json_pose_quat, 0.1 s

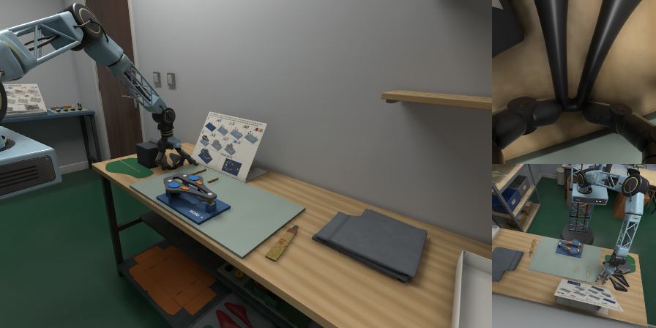R 796 245 6, 8 -6 -99, 87 -47 10, 19, tips 0 -24 158, 30 104 172, 0 18 160, -30 116 164. Base. Camera -36 -726 514, 79 50 -36, 55 -84 4
{"arm": {"position": [0.796, 0.245, 0.006], "rotation": [0.046, 0.858, 0.511, 0.022], "gripper": 0.019, "thumb": [0.000, -0.024, 0.158], "index": [0.030, 0.104, 0.172], "middle": [0.000, 0.018, 0.160], "ring": [-0.030, 0.116, 0.164]}, "base": [0.000, 0.000, 0.000]}

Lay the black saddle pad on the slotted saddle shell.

{"arm": {"position": [0.795, 0.245, 0.005], "rotation": [0.043, 0.858, 0.511, 0.018], "gripper": 0.005, "thumb": [0.000, -0.022, 0.157], "index": [0.030, 0.108, 0.169], "middle": [0.000, 0.015, 0.159], "ring": [-0.030, 0.112, 0.166]}}
